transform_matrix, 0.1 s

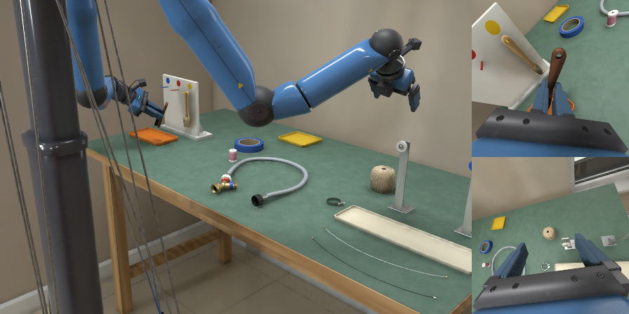R 602 -481 337, 68 21 -70, 12 -98 -18, 94. L 478 441 127, 77 -30 -57, -62 -57 -54, 13. Base. Camera -590 -1169 666, 63 69 -35, 74 -67 0
right matrix: 0.725 0.120 0.678 0.602 -0.037 -0.977 0.212 -0.481 0.688 -0.179 -0.704 0.337; gripper: 0.094
left matrix: 0.161 -0.618 0.770 0.478 -0.766 -0.570 -0.297 0.441 0.622 -0.542 -0.565 0.127; gripper: 0.013
base: 0.000 0.000 0.000

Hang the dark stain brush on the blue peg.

right matrix: 0.725 0.119 0.678 0.602 -0.037 -0.977 0.212 -0.481 0.688 -0.179 -0.704 0.337
left matrix: 0.293 -0.478 0.828 0.482 -0.597 -0.768 -0.233 0.476 0.747 -0.426 -0.510 0.131; gripper: 0.000
